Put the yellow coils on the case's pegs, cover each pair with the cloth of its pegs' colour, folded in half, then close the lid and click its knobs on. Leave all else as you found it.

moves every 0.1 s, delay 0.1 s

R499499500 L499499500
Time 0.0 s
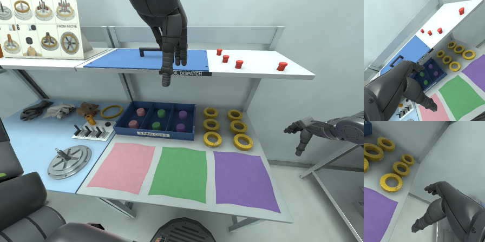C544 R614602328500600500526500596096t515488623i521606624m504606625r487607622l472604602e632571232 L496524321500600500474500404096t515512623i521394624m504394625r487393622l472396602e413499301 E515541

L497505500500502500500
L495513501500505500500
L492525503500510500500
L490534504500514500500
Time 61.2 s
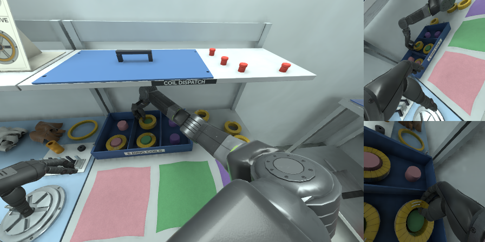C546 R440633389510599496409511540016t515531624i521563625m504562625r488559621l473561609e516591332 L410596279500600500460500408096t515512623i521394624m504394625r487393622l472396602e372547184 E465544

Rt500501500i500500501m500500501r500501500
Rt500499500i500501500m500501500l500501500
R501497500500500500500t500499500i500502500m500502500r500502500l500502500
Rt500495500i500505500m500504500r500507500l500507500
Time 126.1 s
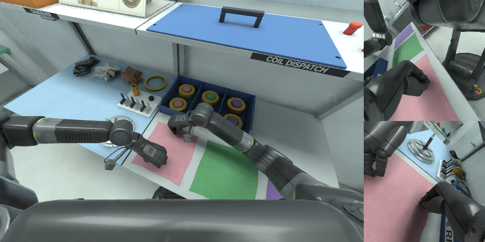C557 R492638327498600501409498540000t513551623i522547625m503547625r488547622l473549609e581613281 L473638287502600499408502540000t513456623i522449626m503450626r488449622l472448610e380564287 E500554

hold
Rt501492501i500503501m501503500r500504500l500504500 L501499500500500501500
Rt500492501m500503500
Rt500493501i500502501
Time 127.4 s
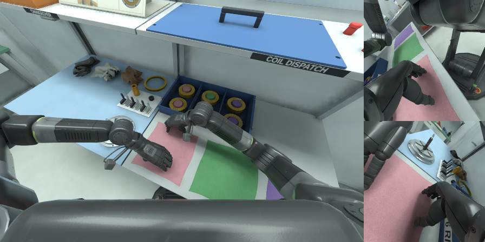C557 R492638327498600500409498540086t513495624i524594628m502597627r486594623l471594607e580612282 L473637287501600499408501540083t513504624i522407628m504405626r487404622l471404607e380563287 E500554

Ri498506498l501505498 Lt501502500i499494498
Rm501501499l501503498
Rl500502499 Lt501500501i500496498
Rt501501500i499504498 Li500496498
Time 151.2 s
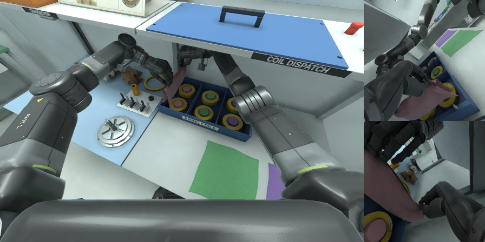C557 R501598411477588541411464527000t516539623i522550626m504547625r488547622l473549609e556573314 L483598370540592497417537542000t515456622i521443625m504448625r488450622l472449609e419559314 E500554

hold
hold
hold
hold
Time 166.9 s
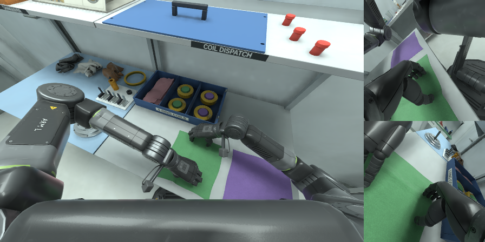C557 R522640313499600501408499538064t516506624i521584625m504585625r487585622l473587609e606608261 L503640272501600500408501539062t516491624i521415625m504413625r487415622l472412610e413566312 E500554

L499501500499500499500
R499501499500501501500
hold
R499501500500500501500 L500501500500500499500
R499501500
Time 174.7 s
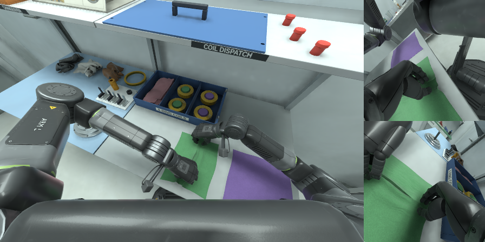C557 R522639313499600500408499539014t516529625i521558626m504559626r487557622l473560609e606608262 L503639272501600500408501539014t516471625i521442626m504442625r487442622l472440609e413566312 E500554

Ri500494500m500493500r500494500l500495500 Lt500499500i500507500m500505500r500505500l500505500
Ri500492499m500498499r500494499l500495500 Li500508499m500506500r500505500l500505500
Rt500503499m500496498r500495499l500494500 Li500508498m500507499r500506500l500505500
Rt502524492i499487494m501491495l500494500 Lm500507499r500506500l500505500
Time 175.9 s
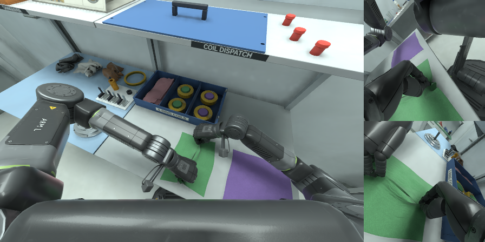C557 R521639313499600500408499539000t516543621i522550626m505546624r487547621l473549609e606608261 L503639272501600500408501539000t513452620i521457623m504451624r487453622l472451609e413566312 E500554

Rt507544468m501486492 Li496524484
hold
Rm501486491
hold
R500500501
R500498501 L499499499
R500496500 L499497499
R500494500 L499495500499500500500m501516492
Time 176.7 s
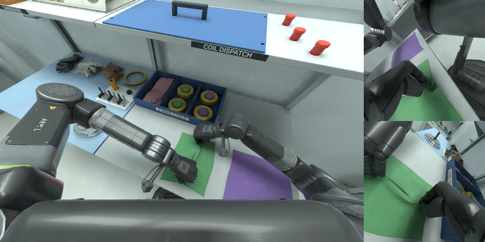C557 R522639313499600500408499539000t516544622i522551626m504546625r487547621l473549609e606608262 L503639272501600500408501539000t513452620i521457623m504451624r487453622l472451609e413566312 E500554

R500492500 L499492500499500499500
R500490500500500501500 L499489500499500498500m501516491
R500488500501500502500 L499488500t510461471
R500486500 L499486501500500498500
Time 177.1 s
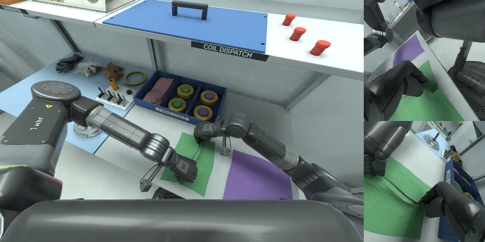C557 R522635313498600501408498538000t516544622i522551626m504546625r487547621l473549609e607607262 L503635272503600499408503539000t513452620i521457623m504452625r487453622l472451609e412563312 E500554

R500485499 L499485500499500498500t510461470
R500485499500500501500 L499484500499500498500
R499485500501500502500 L500486500499500498500t507469480i498516491m501510494r500496500l501496500
R500488500 L500488499t506475484i499512493m500508495
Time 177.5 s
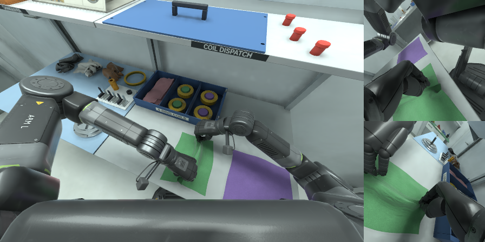C557 R522630313496600502408496538000t516544622i522551626m504546625r487547621l473549609e608605264 L503630272505600498408506539000t513452620i521457623m504452625r487453622l472450609e410559312 E500554

R500492500 L499492499500500499500t504480488i500509495m500506496
R500496499 L499496500t504482489i500510495m501505497l500499500
R499498500 Lt504490494i504504499m502503499
Lt503498498i506499501m501501501
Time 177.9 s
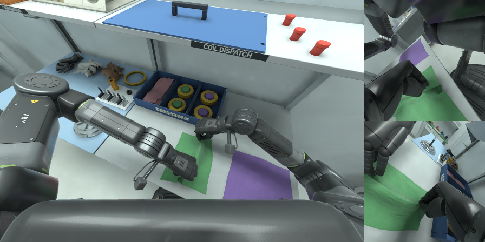C557 R522628313496600502408495538000t516544622i522551626m504546625r487547621l473549609e608605264 L503628272506600498408507539000t510453620i518456623m502450625r487449622l473447609e409558312 E500554

Lt502507501i506494503m500499502
Lt499508501
hold
R500501499 Lt499507502i501494502m500496501r500497500l499497501
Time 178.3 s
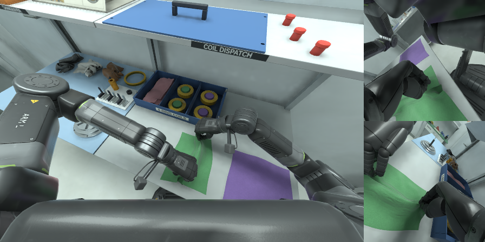C557 R522628313496600502408495538000t516544622i522551626m504546625r487547621l473549609e608605264 L503628272506600498408507539000t512459620i524450626m502449627r487449622l473447609e409558312 E500554

R499503499 L499501500t500516503i501485503m500484502r500489501l497487503
R499506500499501499500 L498504501500500501500t501528503i500471503m499471501r499471501l499473501
R499509500 L497506502501500502500t502529501i499470500m501473499r500469500l501474500
R500512500499500498500 L497507502501500503500t502520500i498476498m502483498l501482498
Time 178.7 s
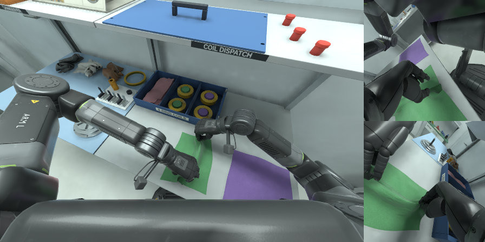C557 R522630313496600501408496539000t516545622i522551626m504546625r487547621l473549609e608605264 L502629273505600498408505539044t512484624i524426630m502424628r487424623l471424611e409559312 E500554

R500513500 L497508502i498487497m502490498r501490498l502489498
R500511500500500498500 L497507502501500502500i498495498m501495499
R499509499 L497506502501500502500t501500501l501496499
R499506500500500499500 L498504501
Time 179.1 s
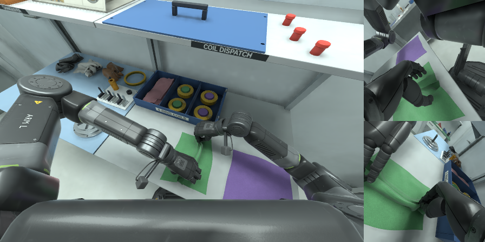C557 R522635313499600501408498539000t516545621i522551626m504546625r487547621l473549609e607606263 L501632274502600499408502539064t514493623i522414626m504414626r488414621l473413609e410560312 E500554

R499504500 L498503501
R499502500 Lt501499500i499500499m500501499
R499501500
Lt501500500
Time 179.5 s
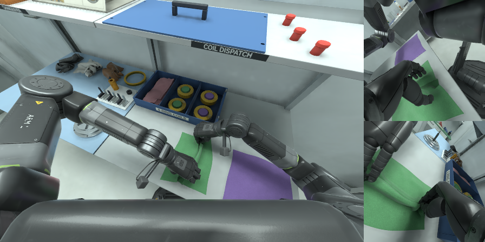C557 R522636313499600501408499539000t516545621i522551626m504546625r487547621l473549609e607607263 L501633274501600499408502539062t515492624i521415626m504415625r488414621l473412609e410560312 E500554

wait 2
Rt507542469i495467480l500501500
Rt504529483i497482492m500499497r499509502l497509502
Rt500497499i499509500m499522502r499520502l496525503
Rt499467503i501530500m500533501r499534501l499532501
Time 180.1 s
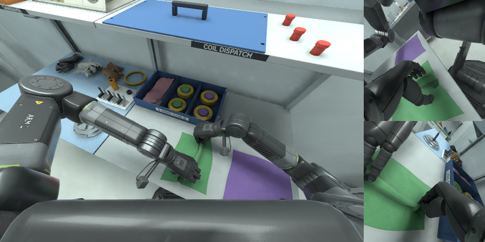C557 R522636313499600501408499539000t516546621i522553626m504548624r487552622l471554611e607607263 L501633274501600499408502539062t515492624i521414625m504415625r488414621l473412609e410560312 E500554

Rt500457504i499533498m500536502r501529499l501526499
Rt501463503i499528498m501523499r502518498
Rt500486500i499510499m500510499r501508499l502508498
Rt500499500
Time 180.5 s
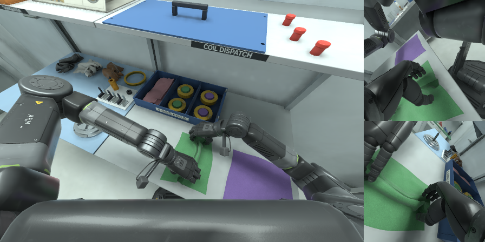C557 R522636313499600501408499539064t515507625i521586625m504585626r487584622l471584611e607607263 L501633274501600499408502539062t515492624i521414625m504415625r488414621l473412609e410560312 E500554

Rt500502500
Ri500499500m500499500
hold
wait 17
R501499499501500502500 L502500497501500504500
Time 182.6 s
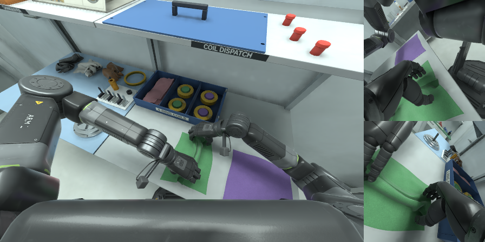C557 R522636313499600501408499539062t515508625i521585625m504585625r487586622l472588610e607607263 L501633274501600499408502539062t515492624i521414625m504415625r488414621l473412609e410560312 E500554

R502498499502500505500 L504500495503500507500
R503498498503500509500 L507499492505500511500
R504498498505500512500 L509499490506500513500e542496515
R504498497505500514500 L510499489506500514500
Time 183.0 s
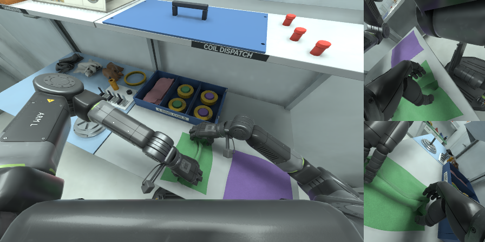C557 R522636313488599505408487538062t515508625i521585625m504585625r487586622l472588610e611605257 L503633272488599505409487538062t515492624i521414625m504415625r488414621l473412609e421560316 E500554

R504498498506500514500 L509500490506500514500
R503499498506500514500 L507503491505500512500
R502500499506500513500 L504506493503500508500
R502501499504500510500 L501507496502500504500
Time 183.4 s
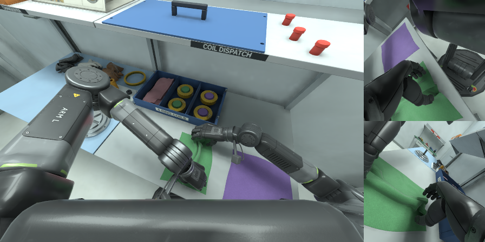C557 R523635312470595513413467536062t515508625i521585625m504585625r487586622l472588610e616602248 L505634268473595512412470537062t515492624i521414625m504415625r488414621l473412609e437559319 E500554

R501502499 L499506499
R500503500 L499505500
R499503500 L499503500
R499502500500500500500
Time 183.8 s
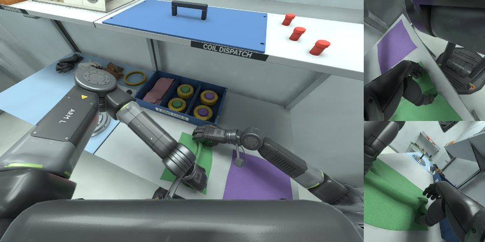C557 R523636312466593514414463536062t515508624i521585625m504585625r487586622l472588610e617602246 L505637268471595513412469537062t515492624i521415625m504415625r488414621l473412609e439561319 E500554

L499500500
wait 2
R500501500 L500500500
R502500499t499500500 L501500500
R504500498 L502499499i501500500
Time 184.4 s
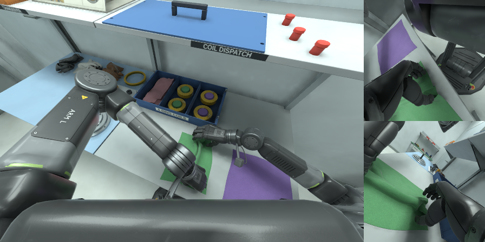C557 R524636312466593514414463536061t515509624i521585625m504585625r487586622l472588610e617601245 L505637268472595512412469537062t515492624i521415625m504415625r488414621l473412609e439561319 E500554

R505500497t499498500 L503499499
R506500497 L504499498i501499500
R507500497t500497500 L504500498i500499500
R507500497 L504500498
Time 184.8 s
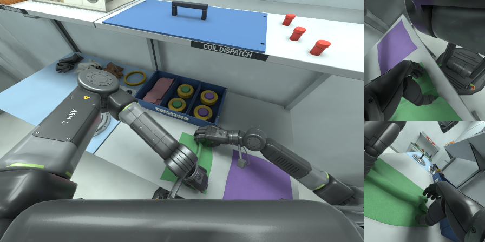C557 R526636311466593514414463536060t515510624i521585625m504585625r487586622l472588610e619599244 L507637267471595513412469537062t515492624i522415625m504415625r488414621l473412609e441561319 E500554

R507500497t500496500 L504500498
R507500497 L504499498
R506499497t500495500 L504499498i499498500
R506499496 L504499498
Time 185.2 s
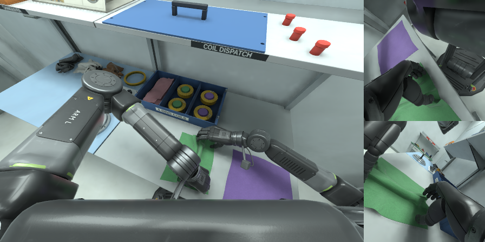C557 R529636310466593515414463536060t515510624i521585625m504585625r487586622l472588610e622596242 L509637267472595512412469537062t515492624i521416625m504415625r488414621l473412609e443562319 E500554

R506500497t500495499 L504500498
R506500497t500495499 L503500499
R505500498 L502499499
R503500498 L501499499
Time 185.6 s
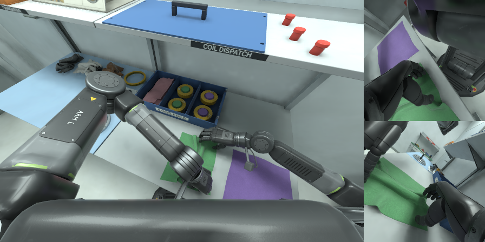C557 R532636309466593514414463536062t515508624i521585625m504585625r487586622l472588610e624593241 L510637266471595512412469537062t515492624i520416625m504415625r488414621l473412609e445562319 E500554

R501500499 L501500499i501498500
Li501499500
Rt501496501
hold
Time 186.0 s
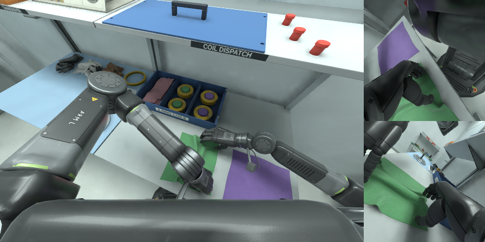C557 R532636308466593514414463536062t515509624i521585625m504585625r487586622l472588610e624592240 L511637266472595512412469537062t515492624i521415625m504415625r488414621l473412609e446562318 E500554

hold
R501500499 L500499500
R503500499 L501499499
R505500498t501495500 L503499498
R507500497 L504500498
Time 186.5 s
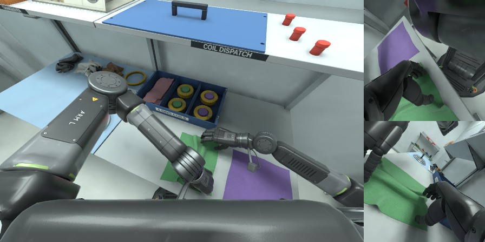C557 R534636308466593514414463536061t515509625i521585625m504585625r487586622l472588610e625591240 L511637265472595512412469537062t515492624i521415625m504415625r488414621l473412609e447563318 E500554

R508500496 L504500498
R508501496 L504499498
R508501497t500495499 L504499497
R508501497 L504499497i500498500
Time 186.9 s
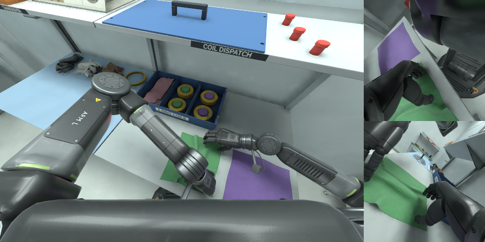C557 R537636307466593515414463536061t516510625i521585625m504585625r487586622l472588610e627587238 L513636265472595513412469537062t515492624i521415625m504415625r488414621l473412609e449563318 E500554

R508501497t499493499 L504500498i500499500
R508500497 L504500498e503508498
R508500497 L504500498i499500500e501513497
R508500497 L504500498e500514497
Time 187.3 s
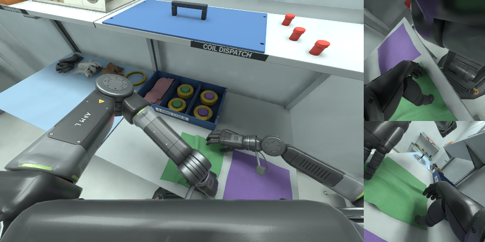C557 R540636305466593514414463536062t515508624i521585625m504585625r487586622l472588610e628585237 L515637264472595512412469537062t515492624i521415625m504415625r488414621l473412609e450564318 E500554

R506501497 L504499499e502508498
R505501498 L503499499e503504499
R504501499 Le502505499
R503501499t499494500 L501500499e500509498
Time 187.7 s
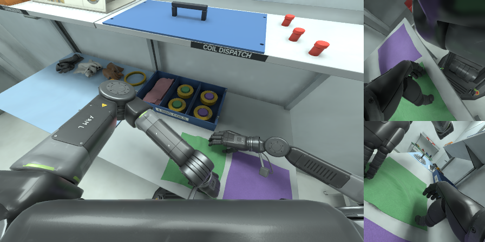C557 R542636304466593514414463536062t515509624i521585625m504585625r487586622l472588610e630581236 L516637263471595513412469537062t515492624i520415625m504415625r488414621l473412609e450569317 E500554

Li501500500
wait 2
Rt499493500
Li500499500
R499499501t499487500i500505500m500505500r500505500l500505499 L498498500499500500500t500505500i500494500m500495500r500495500l500496499
R497496501499500499500t499479498i500511500m500511500r500510500l500509497 L498495501499500499500t500510500i500486500m500489500r500489500l500492497
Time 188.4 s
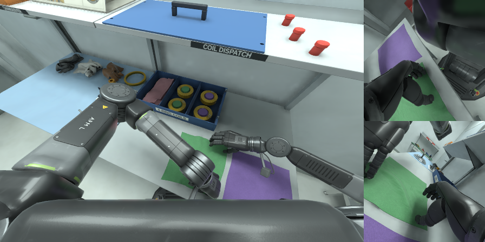C557 R543636304466593514414463536063t515508624i521586625m504586625r487587622l472589609e630581236 L517637263471595512412469537064t515493624i521414625m504414625r488413621l473411609e450570317 E500554

R493493502499500497500t500476497i500512500m500513500r500512499l500510496 L496493502499500498500t500512500i500482499m500487500r500488500l500490496
R488492504498500494500t500479496 L494491505499500496500i500491499
R483492506497500492500t501490498 L492492507498500494500i500499500
R480495508496500491500t500505502 L490495508497500491500
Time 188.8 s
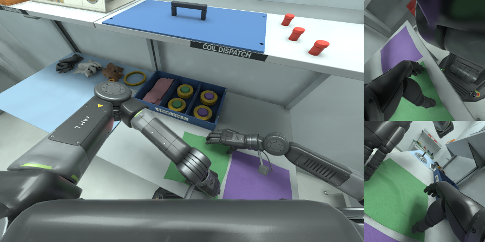C557 R539634305472595512412470537096t515484621i521598625m504598625r487599621l472599605e628583240 L515634264476597510411474537089t515505624i521400625m504402625r487402621l472402605e444569317 E500554

R480499508496500490500t500511503 L488499509495500490500
R479501508496500489500 L487501510495500489500i500501500
R479501508496500489500t500506501 L488502510495500489500
R480501508496500489500 L489502509496500489500
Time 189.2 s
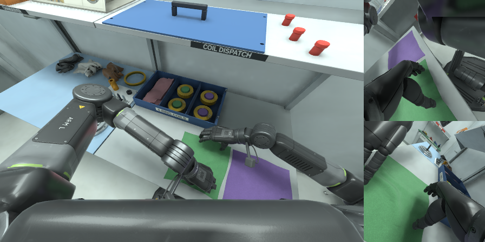C557 R533634308484599507409483538090t515494624i521598625m504599625r487599621l472599605e623592247 L512634267488599505408487538089t515505624i521401625m504401625r487402621l472402605e432570316 E500554

R481502508496500490500 L490504508496500490500
R483504507496501491500 L491506507497500493500
R487506505497500493500 L494508505498500496500
R493509502 L497509502
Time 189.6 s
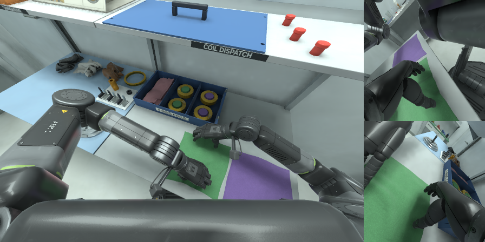C557 R527636311498600501408498539088t515495624i521598625m504599625r487599621l472599605e612603259 L509636270501600500408501539089t515505624i521402625m504401625r487402621l472402605e417572312 E500554

R497508500 L499507500
hold
hold
hold
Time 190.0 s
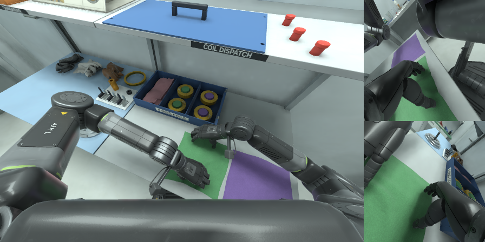C557 R526638311499600500408499539088t515495624i521598625m504599625r487599621l472599605e611604260 L509638270501600500408501539089t515505624i521402625m504401625r487402621l472402605e417573311 E500554

R506500499 L503500501
R512500499 L507500502
R512502499 L506501501
R505502499 L503502500
R500503499 L499503500
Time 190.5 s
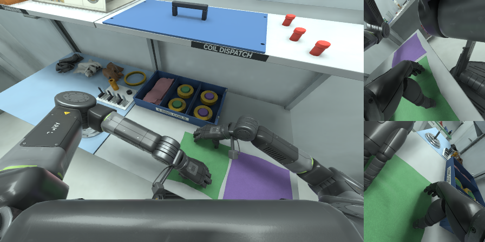C557 R529639311499600500408499539088t515495624i521598625m504599625r487599621l472599605e614601257 L511639271501600500408501539089t515505624i521402625m504401625r487402621l472402605e419574312 E500554

R498502500 L499502500
R499502500 L498501500
R499501500 L499501500
hold
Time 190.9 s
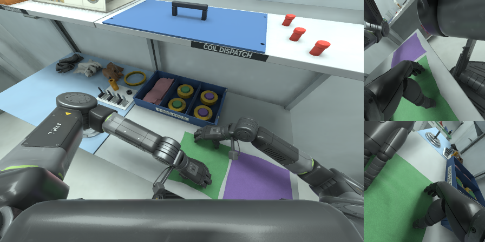C557 R530640311499600500408499538088t515495624i521598625m504599625r487599621l472599605e614602257 L511640271501600500408501539089t515505624i521402625m504401625r487402621l472402605e419574312 E500554

hold
Rm500499500
hold
Rm501499500
Lm501500500
Lt500500501m501501501
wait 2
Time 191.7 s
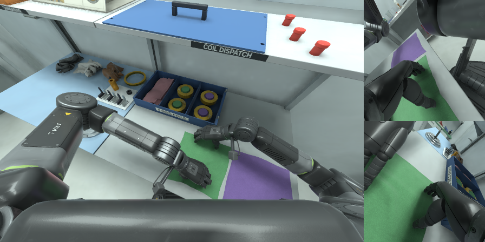C557 R529640311499600500408499539088t515495624i521598625m504599625r487599621l472599605e614602257 L511640271501600500408501539088t515505625i521402625m504402625r487402621l472402605e419574312 E500554

Rm500499501 L499501500
Lt500498501i500503501r500504500l500503502
Lt500491501i500507501m500502500r500506500l500504502
Rt501507500i500493500m500494500r500492500l500495502 Lt500484502i500510502m500504500
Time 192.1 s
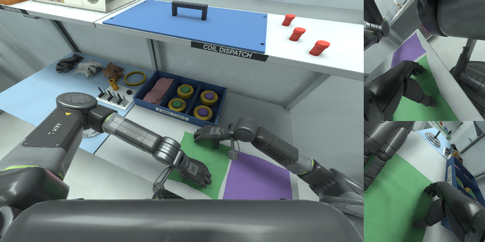C557 R529640311499600501408499539088t515495624i521598625m504598626r487599621l472599605e614602257 L511640271501600500408501539086t515504625i521404626m504402626r488405621l472404606e419574312 E500554

Rt502510500i500492500m500490500r500490500l500491504 Lt500480502i500510501m500506500
R500501500i500492500 Lt500484501i500506500m500505500l500501501
Rt501505500i500495500 Lt500491501i500502500m500502500r500501500
R500501500 Lt501497500r500502500l500502501
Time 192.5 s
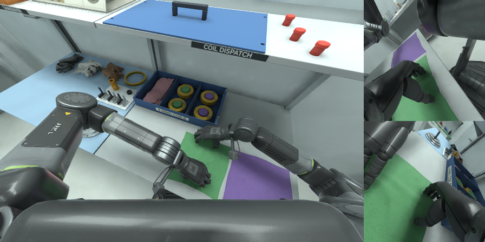C557 R530640311499600501408499538073t516503624i521589625m504593626r487589621l472591609e614602257 L511640271500600500408500539071t515495626i521412627m504407626r488408621l472406607e419574312 E500554

Ri500499500 Lt501500499i500498499r500503500l500502501
Lt501501499i500497499m500499500
Lt500502499i500496499l500501500
Li500498500m500500499r500502500l500502501
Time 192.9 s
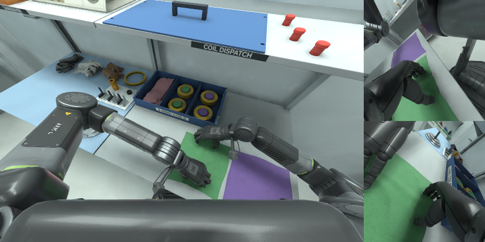C557 R529640311499600501408499538072t516503624i521588625m504593626r487589621l472590609e614602257 L511640271501600500408501539073t515497625i521410626m504408626r488410621l473409608e419574312 E500554

Lr500502500l500502501
hold
Lt501501500
Lt501502500m500500501
hold
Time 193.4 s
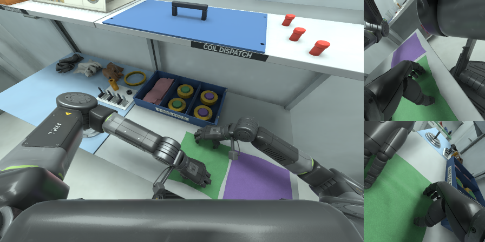C557 R529640311499600501408499538072t516503624i521588625m504592626r487589621l472590609e614602257 L511640271501600500408501539074t515498625i521410626m504408625r488412621l473411609e419574312 E500554

Lt501497499i500502499m500504500r500499500l500499499
L499501500m500504500
hold
Li500501500
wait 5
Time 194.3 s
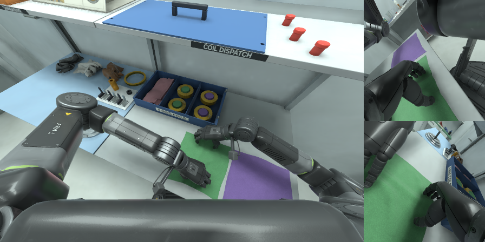C557 R529640311499600501408499538072t516503624i521588625m504592626r487589621l472590609e614602257 L511640271501600500408501539071t515496624i521412625m504409625r488411621l473413610e419575312 E500554

hold
R500501500500501500500 L499500500
R500501500500501501500
hold
R500501500500500501500
hold
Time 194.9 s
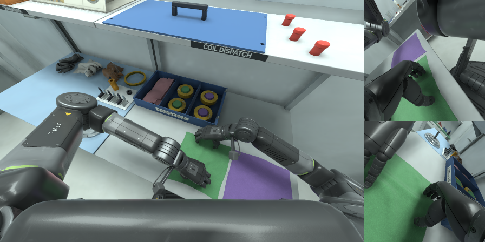C557 R529640311498600501408498539070t516503624i521588625m504589626r487589621l472590609e614602257 L511640271501600500408501539070t515496624i521412625m504410625r488411621l473413610e419575312 E500554

hold
Rt501508500i500495500m500494500r500494500l499501500
Rt501511500
hold
hold
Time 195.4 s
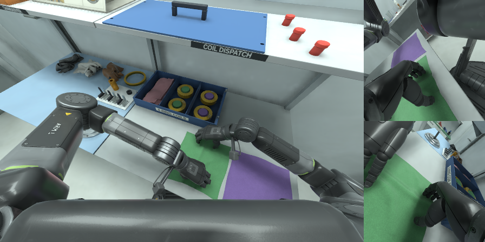C557 R530640311498600501408498539063t517506624i521583625m504584626r487583621l472590609e614601257 L511640271501600500408501539070t515496624i521412625m504410625r488411621l473413610e419575312 E500554

hold
R498501500
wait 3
Lt501494500i500509500m500508500r500509500l496494498
Lm500511500
Ll497494498
hold
